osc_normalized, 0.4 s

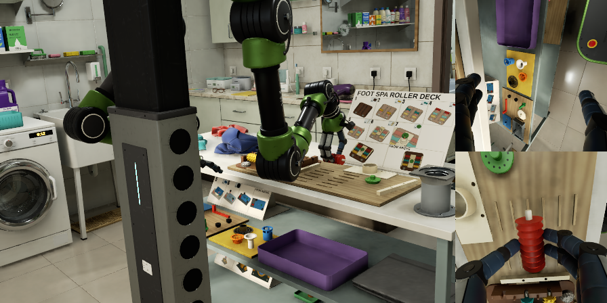R 507 -102 90, 1 1 -100, -100 0 -1, 28, tips 0 -22 145, 12 23 146, -12 23 146. L 200 220 7, 53 0 -85, -85 0 -53, 126, tips 0 75 145, 12 -74 147, -12 -74 147. Base. Camera -765 -1074 509, 62 75 -24, 76 -65 -7

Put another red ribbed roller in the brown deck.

[0.214, 0.539, 0.006, 0.000, 0.000, 0.000, 0.78, 0.000, 0.000, 0.000, 0.000, 0.000, 0.000, 0.000, 0.000, 0.000, 0.002, 0.002, -0.001, 0.000, 0.000, 0.000, -1.00, 0.000, 0.000, 0.000, 0.000, 0.000, 0.000, 0.000, 0.000, 0.000, 0.000, 0.000, 0.000]
